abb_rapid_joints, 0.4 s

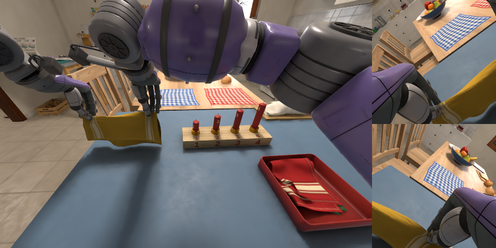R joints 146 6 -85 86 -111 92 -100, 584 94 147, 0 0 -100, 100 -2 0, 0, tips 13 39 125, 18 51 126, 4 51 126, -13 47 122. L joints 146 65 -87 109 77 -77 43, 580 271 135, 0 0 -100, -100 2 0, 0, tips 17 -44 122, 21 -58 125, 4 -55 124, -13 -53 122. Torso joints 201. Base. Camera 235 -4 336, 82 -4 -57, -5 -100 0
T_ROB_R: MoveAbsJ [145.9,6.0,-85.1,85.7,-110.8,91.5,-100.2], vmax, fine, tool0;
T_ROB_R: g_MoveTo 0.0;
T_ROB_R: Set_thumb [13.2,39.3,125.0];
T_ROB_R: Set_index [17.6,51.2,125.6];
T_ROB_R: Set_middle [4.4,51.1,125.8];
T_ROB_R: Set_ring [-12.9,46.8,121.9];
T_ROB_L: MoveAbsJ [145.6,65.3,-86.8,108.6,77.0,-77.5,43.3], vmax, fine, tool0;
T_ROB_L: g_MoveTo 0.0;
T_ROB_L: Set_thumb [16.7,-43.6,121.9];
T_ROB_L: Set_index [20.7,-57.6,125.2];
T_ROB_L: Set_middle [4.2,-55.2,123.8];
T_ROB_L: Set_ring [-12.7,-52.6,121.6];
Set_torso [201.0];
Set_base [0.0,0.0,0.0];

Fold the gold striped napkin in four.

T_ROB_R: MoveAbsJ [147.1,10.0,-83.0,101.4,-107.1,97.9,-89.9], vmax, fine, tool0;
T_ROB_R: Set_thumb [17.2,63.3,115.4];
T_ROB_R: Set_index [19.5,36.7,119.5];
T_ROB_R: Set_middle [4.7,44.3,122.3];
T_ROB_R: Set_ring [-12.9,47.6,121.9];
T_ROB_L: MoveAbsJ [147.1,71.8,-84.3,123.0,79.5,-82.7,50.7], vmax, fine, tool0;
T_ROB_L: Set_thumb [17.0,-51.6,118.5];
T_ROB_L: Set_index [20.7,-47.6,121.2];
T_ROB_L: Set_middle [4.2,-52.2,122.8];
T_ROB_L: Set_ring [-12.7,-51.6,121.6];
Set_base [-0.1,0.0,0.0];
